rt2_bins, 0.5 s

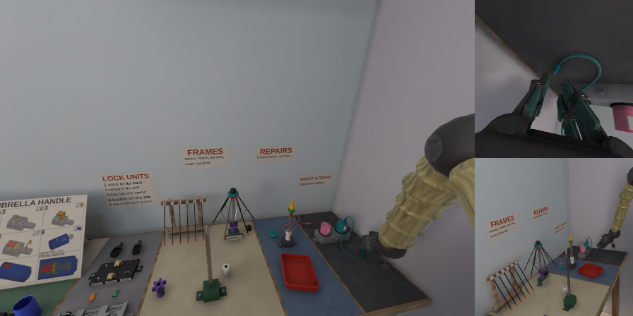R 923 -297 65, 72 -2 -69, 3 100 0, 25. Base. Camera 136 35 707, 87 36 -33, 38 -92 0

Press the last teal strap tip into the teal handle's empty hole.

0 134 127 110 129 127 126 209 128 128 128
